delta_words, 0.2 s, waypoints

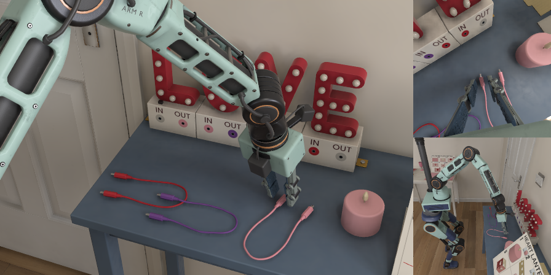R 121 781 810, 19 95 25, 79 0 -61, 30. Camera 817, -2 62 78, 100 3 0

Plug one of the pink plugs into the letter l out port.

R down 6
